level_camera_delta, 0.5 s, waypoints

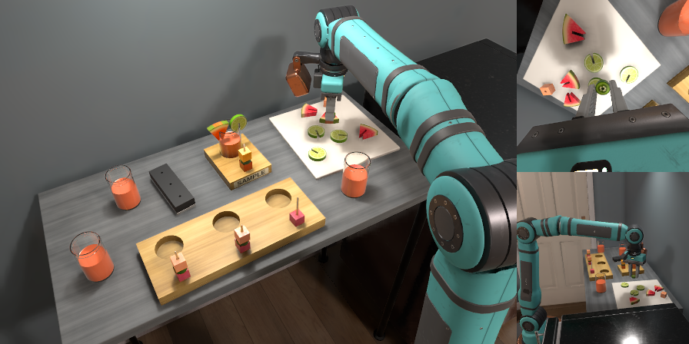R 151 640 859, 1 100 1, -19 1 -98, 24. Base. Camera 1625, -3 70 71, 100 5 0

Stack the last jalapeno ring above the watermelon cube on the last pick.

R419458289499583501498 B500500500
